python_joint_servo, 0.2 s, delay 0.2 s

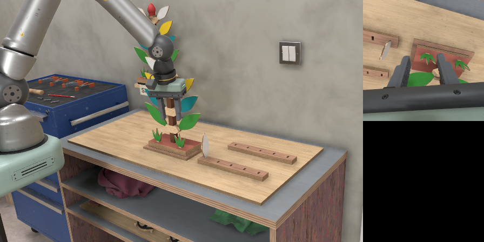R joints 12 28 -30 117 32 40 -84, 422 -261 180, 12 5 -99, -34 94 0, 42. Torso joints 558. Base. Camera -464 -1106 593, 70 63 -33, 65 -76 -8
arm.servo_j([0.216, 0.490, -0.527, 2.037, 0.567, 0.690, -1.470])
arm.gripper.move(0.042)
torso.move(0.558)
base.move(0.000, 0.000, 0.000)

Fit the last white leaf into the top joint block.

arm.servo_j([0.467, 0.611, -0.387, 1.914, 0.848, 0.635, -1.609])
